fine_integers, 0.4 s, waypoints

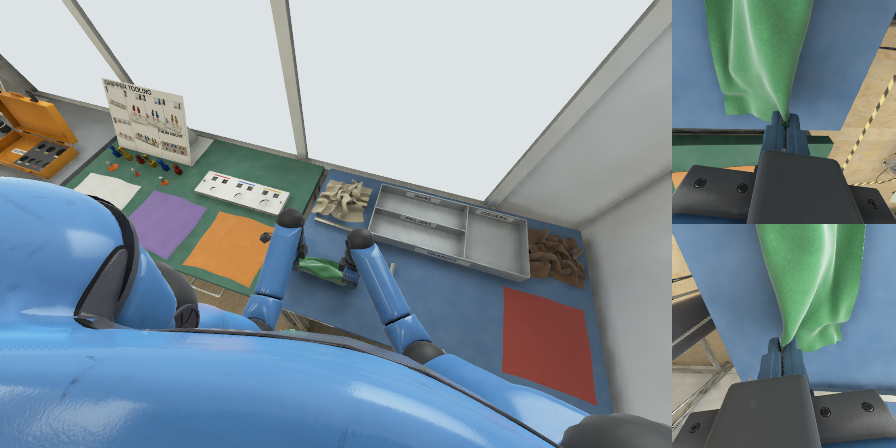R 358 50 64, -24 1 -97, 97 -3 -24, 6. L 365 254 64, -23 0 -97, -97 2 23, 6. Base. Camera 95 20 896, 49 15 -86, 29 -96 0
35841,4990,6410,-21225,-20626,2490,635,36487,25399,6365,20714,-21219,-2489,596,0,0,0

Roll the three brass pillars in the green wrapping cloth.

33113,5654,6948,-20678,-20098,3337,682,33723,26054,6948,20267,-20748,-3385,0,-36,-45,3
